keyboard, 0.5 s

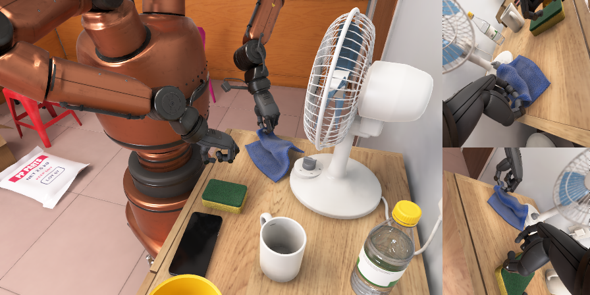R -28 482 538, 0 100 -1, 99 0 16, 12, tips 14 22 90, 15 56 92, 5 36 62, -8 34 55. L 96 509 693, 0 100 1, -44 0 90, 0, tips 14 -32 91, 16 -45 92, 5 -38 53, -8 -36 47. Camera 543, -4 63 78, 100 6 0

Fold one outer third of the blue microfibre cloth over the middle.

L> a15 f1 s1 q4
